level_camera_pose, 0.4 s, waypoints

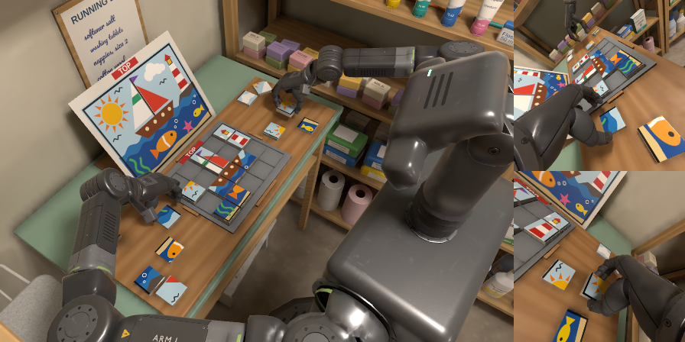R 101 840 878, 0 100 0, -84 0 54, 48, tips 15 15 125, 24 77 125, 6 77 125, -9 40 58, -21 40 53. L -227 844 514, 1 100 1, -59 1 -81, 60, tips 15 -9 124, 24 -84 125, 6 -84 126, -10 -40 66, -21 -39 59. Base. Camera 911, 1 80 60, 100 -1 0
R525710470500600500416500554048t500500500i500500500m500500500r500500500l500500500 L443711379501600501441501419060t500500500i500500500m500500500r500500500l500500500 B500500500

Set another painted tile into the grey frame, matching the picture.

R525710469500600500416500554034t501511498i499494500m500494499r500501498l500501499 L441711378500600501441501419061
